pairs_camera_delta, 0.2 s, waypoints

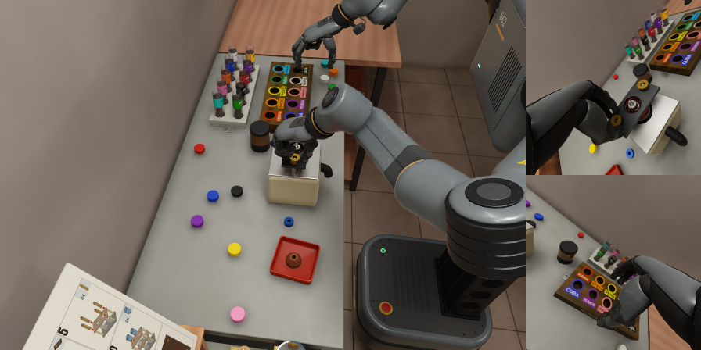R 148 -323 1116, 1 65 76, -99 -12 11, 73, tips 17 2 123, 28 91 125, 6 91 125, -13 40 67. L 75 -47 902, 4 65 76, 86 37 -36, 25, tips 17 -26 124, 25 -68 125, 6 -67 125, -13 -41 66. Base. Camera 1642, -2 -65 -76

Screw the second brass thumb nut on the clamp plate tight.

R: position x=+0 y=+0 z=+1 grip=+1 thumb thumb_x=+0 thumb_y=+0 thumb_z=+0 index index_x=+0 index_y=+1 index_z=+0 middle middle_x=+0 middle_y=+1 middle_z=+0 ring ring_x=+0 ring_y=+0 ring_z=+0 | L: position x=-3 y=-1 z=+0 rotation rx=-0.6 ry=-17.3 rz=-19.4 grip=+1 thumb thumb_x=+0 thumb_y=+0 thumb_z=+0 index index_x=+0 index_y=-1 index_z=+0 middle middle_x=+0 middle_y=+0 middle_z=+0 ring ring_x=+0 ring_y=+0 ring_z=+0 | base forward=+0 left=+0 turn_left=+0.0
